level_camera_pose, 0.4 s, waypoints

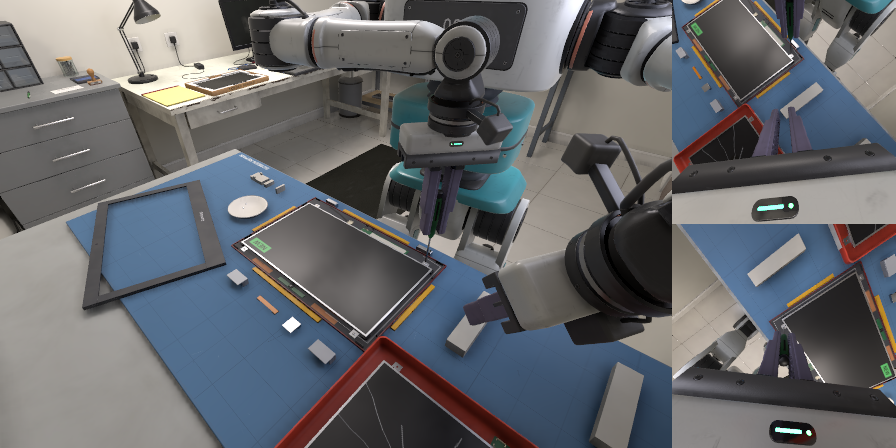R 150 339 434, 0 100 0, -100 0 -9, 13. L 167 324 250, -14 87 48, 96 0 28, 16. Base. Camera 443, -1 61 79, 100 2 0
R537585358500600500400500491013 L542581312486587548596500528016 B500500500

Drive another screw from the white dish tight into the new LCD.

R538585358500600500430500429000
